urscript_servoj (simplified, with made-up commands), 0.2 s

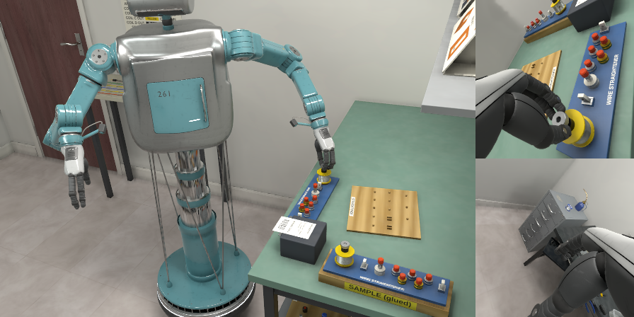R joints 31 35 -15 116 31 -95 26, 492 -283 1081, 0 0 -100, 100 0 0, 96, tips 15 -12 123, 21 106 124, 4 106 125. L joints -58 41 34 118 41 -36 18, 222 502 906, 0 0 -100, -96 -26 0, 18, tips 16 -31 124, 24 -63 125, 6 -63 125. Torso joints 429. Base. Camera 1627 84 1778, -87 6 -49, 11 99 -7
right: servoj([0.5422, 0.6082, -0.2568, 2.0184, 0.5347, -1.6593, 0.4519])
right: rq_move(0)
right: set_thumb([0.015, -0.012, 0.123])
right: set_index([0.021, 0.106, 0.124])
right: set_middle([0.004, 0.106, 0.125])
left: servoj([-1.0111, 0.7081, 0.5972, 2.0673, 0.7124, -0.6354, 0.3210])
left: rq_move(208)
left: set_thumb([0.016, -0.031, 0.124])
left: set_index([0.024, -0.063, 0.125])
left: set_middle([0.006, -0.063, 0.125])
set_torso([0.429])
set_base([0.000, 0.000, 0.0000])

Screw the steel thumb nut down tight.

right: servoj([0.5401, 0.6083, -0.2569, 2.0165, 0.5340, -1.6559, 0.4510])
left: servoj([-0.8668, 0.5433, 0.5962, 2.1264, 0.5209, -0.8357, 0.4611])
left: rq_move(204)
left: set_thumb([0.016, -0.030, 0.124])
left: set_index([0.024, -0.064, 0.125])
left: set_middle([0.007, -0.064, 0.125])
set_torso([0.430])
